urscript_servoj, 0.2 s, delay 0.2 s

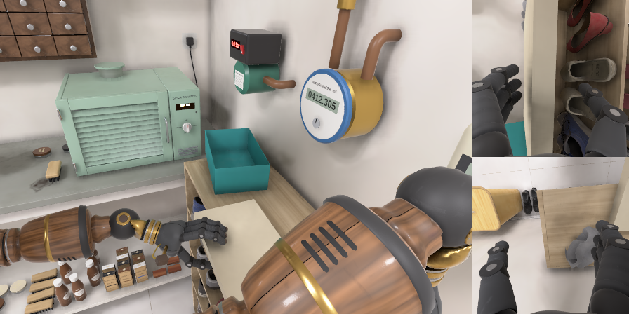R joints 53 0 61 0 -114 -90, 699 -237 1114, 0 0 -100, 0 100 0, 126, tips 0 -75 145, 23 74 147, 0 74 147, -23 74 147. L joints -8 -1 94 59 -30 -60, 592 127 949, 85 -43 -30, -31 5 -95, 88, tips 0 54 145, 23 -54 147, 0 -52 147, -23 -53 147. Torso joints 916. Camera 428 -353 1518, 35 79 -50, 92 -39 3
servoj([0.9206, 0.0001, 1.0730, 0.0000, -1.9939, -1.5704]) # right
rq_move(0) # right
set_thumb([0.000, -0.075, 0.145]) # right
set_index([0.023, 0.074, 0.147]) # right
set_middle([0.000, 0.074, 0.147]) # right
set_ring([-0.023, 0.074, 0.147]) # right
servoj([-0.1327, -0.0247, 1.6462, 1.0272, -0.5203, -1.0417]) # left
rq_move(77) # left
set_thumb([0.000, 0.054, 0.145]) # left
set_index([0.023, -0.054, 0.147]) # left
set_middle([0.000, -0.052, 0.147]) # left
set_ring([-0.023, -0.053, 0.147]) # left
set_torso([0.916])

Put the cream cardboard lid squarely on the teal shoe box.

servoj([0.9210, 0.0000, 1.0718, -0.0001, -1.9933, -1.5703]) # right
servoj([-0.1400, -0.0411, 1.6311, 1.1514, -0.4426, -1.1276]) # left
rq_move(104) # left
set_thumb([0.000, 0.047, 0.145]) # left
set_index([0.023, -0.046, 0.147]) # left
set_middle([0.000, -0.044, 0.147]) # left
set_ring([-0.023, -0.046, 0.147]) # left
